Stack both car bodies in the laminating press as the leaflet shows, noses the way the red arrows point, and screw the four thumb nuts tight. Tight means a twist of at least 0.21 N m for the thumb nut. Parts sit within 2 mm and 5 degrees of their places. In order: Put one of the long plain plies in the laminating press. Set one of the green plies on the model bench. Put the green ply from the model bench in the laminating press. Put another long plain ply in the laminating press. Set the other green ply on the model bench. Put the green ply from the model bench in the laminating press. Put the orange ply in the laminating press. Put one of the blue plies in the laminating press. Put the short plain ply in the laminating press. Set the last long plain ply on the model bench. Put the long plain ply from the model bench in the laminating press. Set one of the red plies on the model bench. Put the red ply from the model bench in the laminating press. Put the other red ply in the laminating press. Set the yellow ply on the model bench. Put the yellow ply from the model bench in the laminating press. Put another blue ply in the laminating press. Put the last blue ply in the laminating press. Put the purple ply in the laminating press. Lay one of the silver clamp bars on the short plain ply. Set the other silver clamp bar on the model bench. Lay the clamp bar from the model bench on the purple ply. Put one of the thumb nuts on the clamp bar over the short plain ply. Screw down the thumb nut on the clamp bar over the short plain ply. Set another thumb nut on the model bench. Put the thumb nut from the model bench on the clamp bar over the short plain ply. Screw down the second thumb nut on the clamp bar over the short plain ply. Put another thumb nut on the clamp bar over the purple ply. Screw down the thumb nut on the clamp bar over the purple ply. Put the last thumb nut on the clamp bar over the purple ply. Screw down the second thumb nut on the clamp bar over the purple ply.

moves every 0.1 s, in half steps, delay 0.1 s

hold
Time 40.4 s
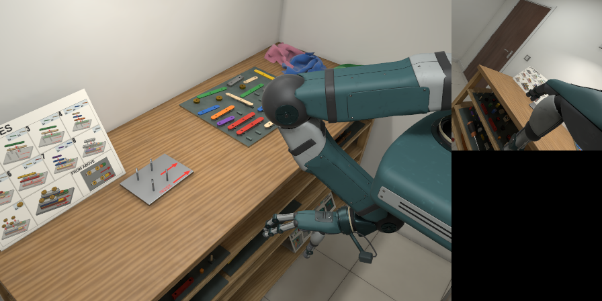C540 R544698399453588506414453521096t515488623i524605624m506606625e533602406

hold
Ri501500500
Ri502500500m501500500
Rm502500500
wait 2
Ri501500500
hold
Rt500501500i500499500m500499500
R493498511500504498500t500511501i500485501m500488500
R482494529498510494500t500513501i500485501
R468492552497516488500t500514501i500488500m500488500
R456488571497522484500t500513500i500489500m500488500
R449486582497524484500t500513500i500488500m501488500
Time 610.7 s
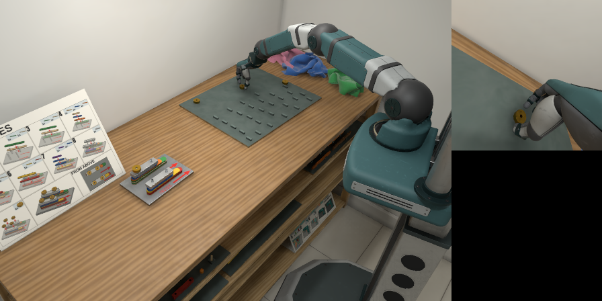C540 R526725630500600500453500588023t515520624i516574625m506543574e579630538

R500506500
R500500500500500500500
hold
Rt500504500i499495500
hold
Rt500504500i500495500
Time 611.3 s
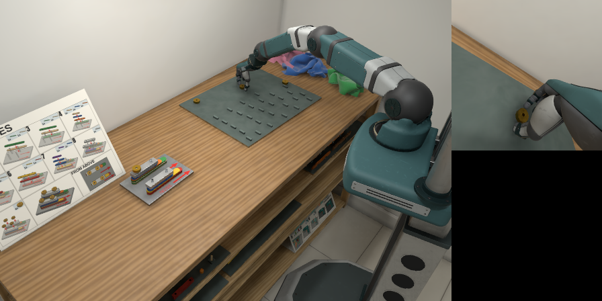C540 R526726630500600500453500588019t515523624i515570626m506543574e579632538

Rt500504500i500494500
Ri500494500
Rt500503500i500494500
Rt500504500i500498499
Rt500502500i500496499
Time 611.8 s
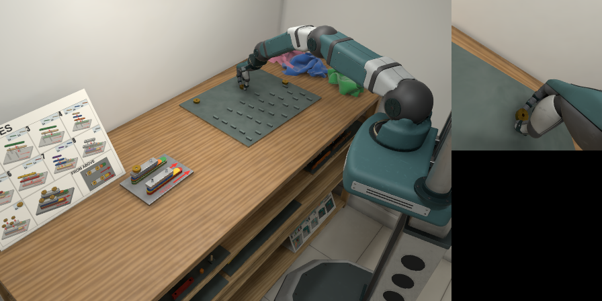C540 R526726630500600500453500588012t515527624i515565626m506543574e579632538

Rt500507498i501491497m500500498
Rt501512497i502486496m500500497
Rm500500497
Rt501513497m500500497
Rm500500497
Rm500500497
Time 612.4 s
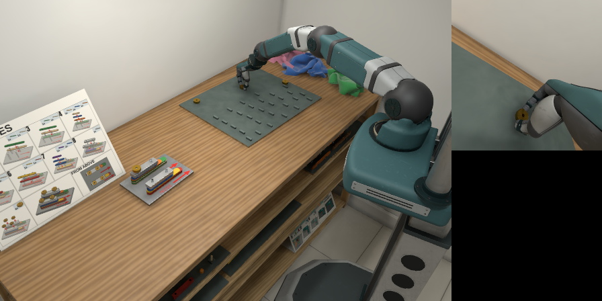C540 R526726630500600500453500588011t515527624i515563625m506543570e579632538

Rm500500497
R500498500
R500488500m500500497
R500474500
R499450497m500500497
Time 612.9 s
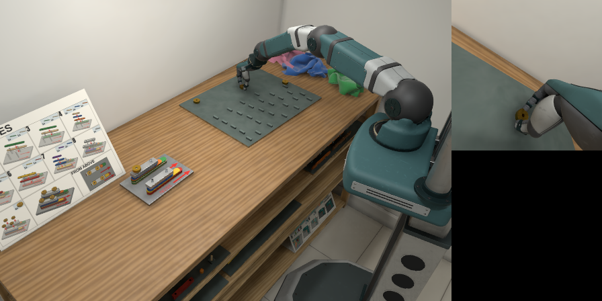C540 R526725631500600500453500588011t515527624i515563625m506544566e579630538

R494434489500498500500
R476442459500494500500
R459464428500488500500m500501499
R447482408498486499500
R443490402498484499500
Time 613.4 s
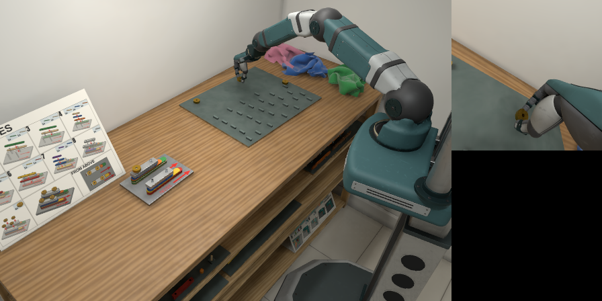C540 R519712620500600501448499585011t515527624i515563625m506544563e576612532

R443494402498484499500
R442494402498482499500
R442494402500482500500
R442494402500482500500
R442494402498484499500
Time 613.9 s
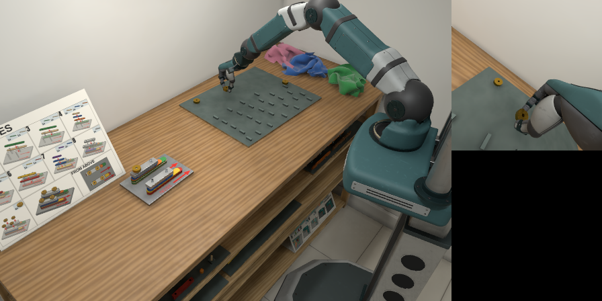C540 R504711596500600501435499576011t515527624i515563625m506544563e569602522

R440496399498482499500
R440496399500482500500
R440494401500482500500
R442494402498482499500
R440494401498482499500
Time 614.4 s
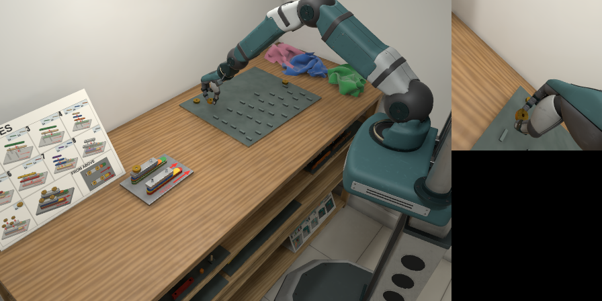C540 R489709570500600500424500565011t515527624i515563625m506544563e562597511

R440494399500482500500
R440494399500480500500
R442494400500480500500
R442496400500482500500
R442496400500482500500
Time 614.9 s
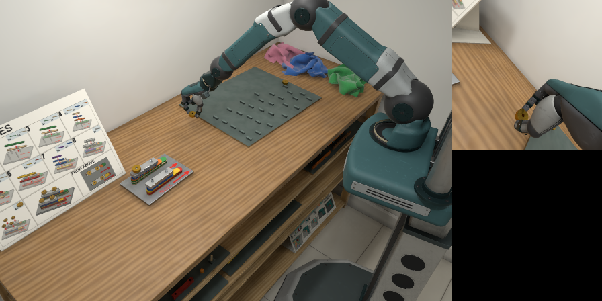C540 R473708545500600500414500550011t515527624i515563625m506544563e555595500

R440494399500482500500
R440494399500482500500
R442494400500482500500
R442494400500482500500t502514496
R442494400500482500500
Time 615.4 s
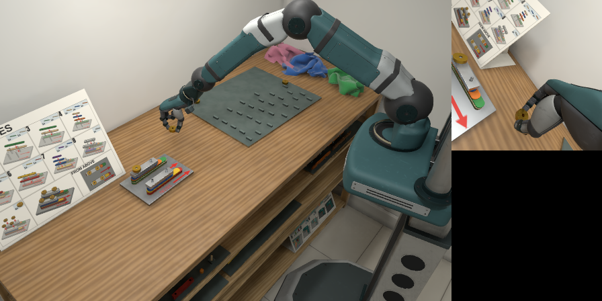C540 R459707523500600500407500537011t515527624i515563625m506544563e550597491

R445494403500484500500
R449494409499484502500
R458494424499488502500
R468498441500490500500
R482498466
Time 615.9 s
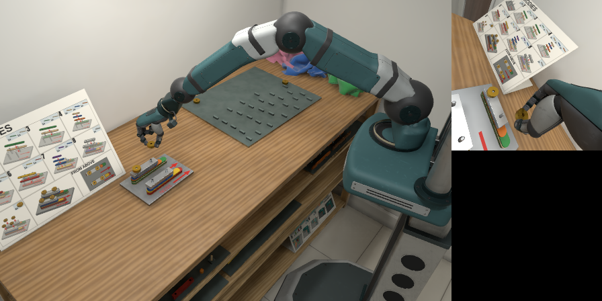C540 R445706499500600500402500522011t516528624i515563625m506544563e543602480

hold
hold
hold
R494512508
R489524515500502500500
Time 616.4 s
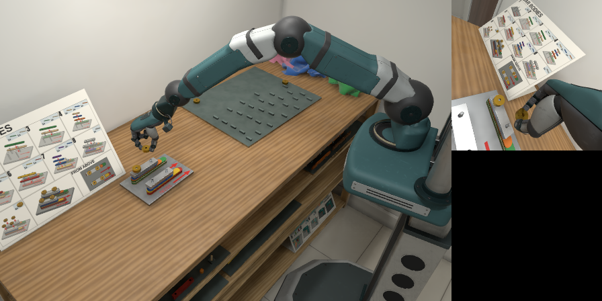C540 R443705496500600500402500520011t516528624i515563625m506544563e543604479

R492530514
R498526506
R499514502
hold
hold
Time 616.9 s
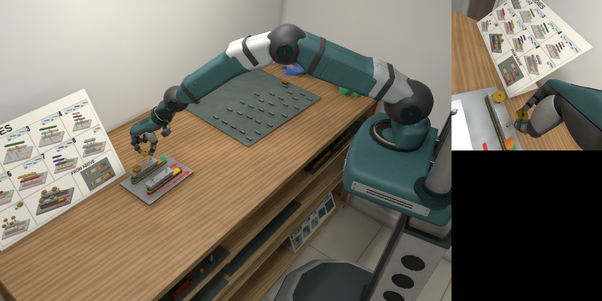C540 R441711498500600500402500521011t516528624i515563625m506544563e541608480

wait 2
R502502501
R502504501t500513497
R500506500
R500506500
R500506500
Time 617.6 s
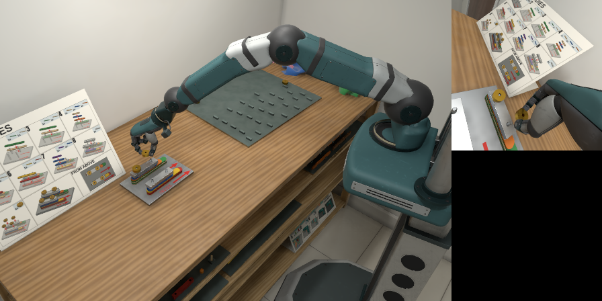C540 R442713498500600500402500521011t515528624i515563625m506544563e541609480

R500506500
R500506500
R500506500
R500504500
R500504500
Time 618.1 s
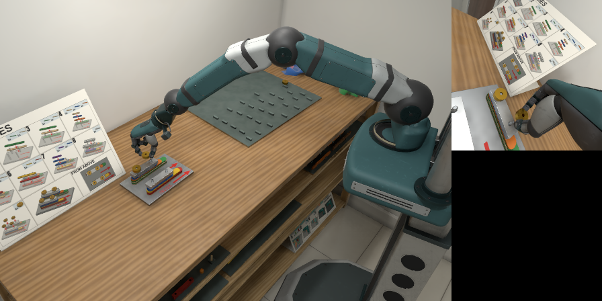C540 R442714498500600500402500521011t515528624i515563625m506544563e540610480

R500504500
R500504500
hold
hold
hold
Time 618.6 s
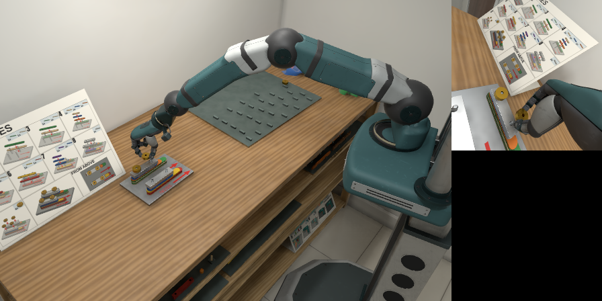C540 R441715498500600500402500521011t515528624i515563625m506544563e540611480

R502492501
R502484501
R500480500
R500482500
R500488500
hold
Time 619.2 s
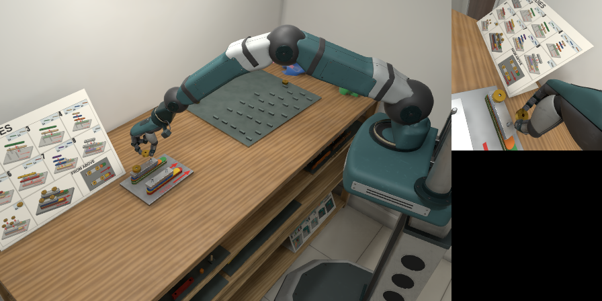C540 R442711498500600500402500521011t515528624i515563625m506544563e541608480

hold
hold
R516488503500502500500
R534478506
R562480508500504500500
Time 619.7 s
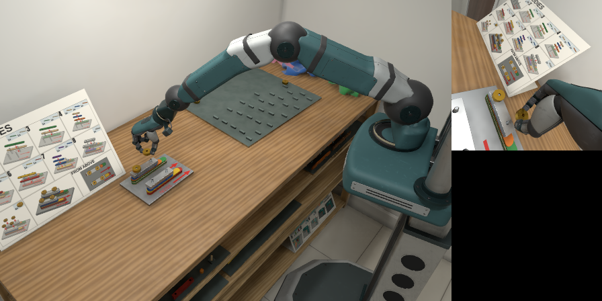C540 R444710498500600500402500522011t515528624i515563625m506544563e542606480

R585492510500504500500
R601498512500506500500
R607498514500506500500
R609500515501508498500
R609500515499508497500
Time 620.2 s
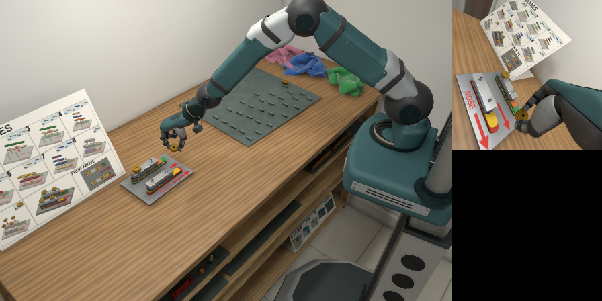C540 R470708501499600500404499527011t515528624i515563625m506544563e553587482

R610500516499508497500
R609500515501508498500
R610500516501510498500
R609500515501510498500
R604500516499510497500
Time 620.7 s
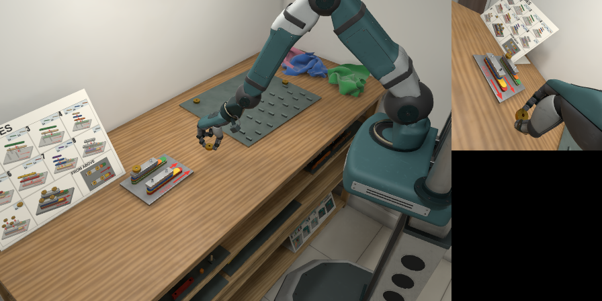C540 R496708504499600500406499534011t515528624i515563625m506544563e561578483

R596500514499510497500t502514496i502489497
R580500512500510500500
R561500510500508500500
R534500508
R514500504
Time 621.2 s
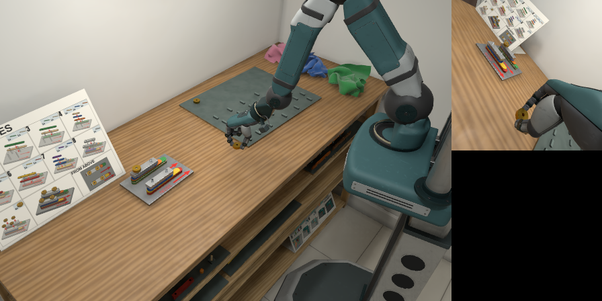C540 R517708506499600500409499542011t515528624i516564626m506544563e569572486

hold
R499500502
R499502502
R499522502
R500542500
